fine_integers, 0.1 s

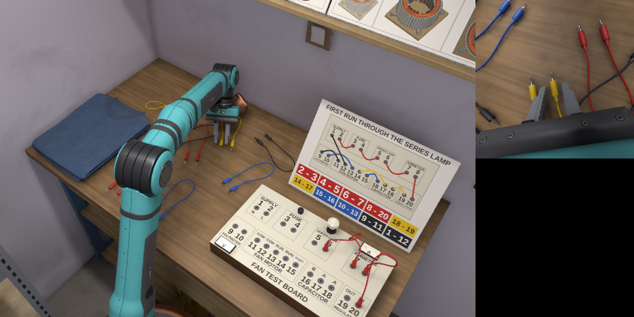R 727 -200 17, -50 2 -87, 4 100 0, 27. Camera -350 -359 1153, 66 6 -75, 9 -100 -1
72716,-19993,1680,-533,-26206,-180,2656

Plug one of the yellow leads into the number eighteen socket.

72795,-19978,1639,-530,-26196,-192,0
